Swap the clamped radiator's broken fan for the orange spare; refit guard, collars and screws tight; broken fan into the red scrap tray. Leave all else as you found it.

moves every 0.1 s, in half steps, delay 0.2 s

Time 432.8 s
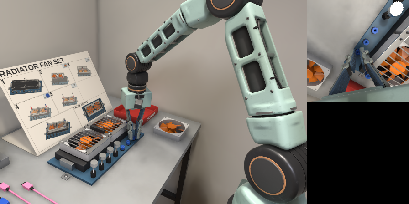C524 R489616435500600501408500460014e539494385

R499496498
R499478498
R500456500
R501434502
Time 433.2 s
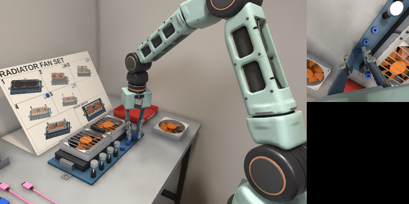C524 R489616435500600501408500460025e539494384

R500422500
R496432501
R494452507
R485474516
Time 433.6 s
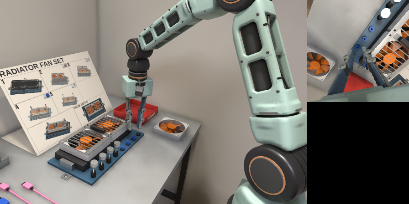C524 R489602435499600501408500460025e543490379

R476486526
R473500530
R473508530
R482518520
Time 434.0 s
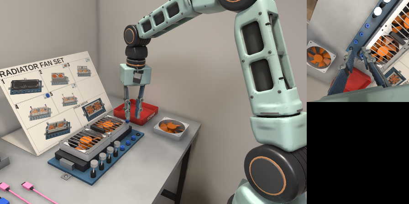C524 R486595438500600501408500460025e542491380

R492522512
R498514505
hold
hold
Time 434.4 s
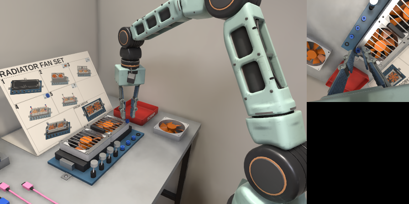C524 R482598443500600501408500460025e538495385

hold
R500508500
R500514500
R500518500
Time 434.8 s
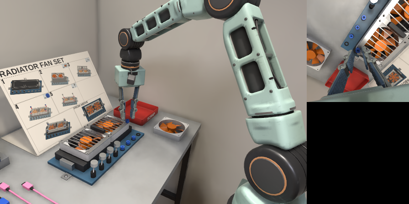C524 R482599443500600501408500460025e538495385

R500514500
R500508500
hold
hold
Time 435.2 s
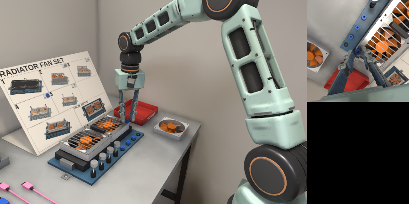C524 R482602443500600501408500460025e538495386

R500500500500500500484
hold
hold
hold
hold
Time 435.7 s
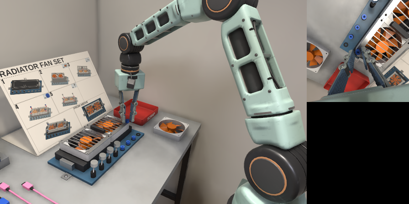C524 R482602443500600501408500460018e538496386

hold
R500498500500500500495
R500484500
R504470499
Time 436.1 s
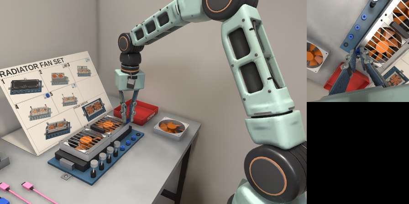C524 R482602443500600501408500460013e538496386

R513470500
R522478502
R537490503
R548498501
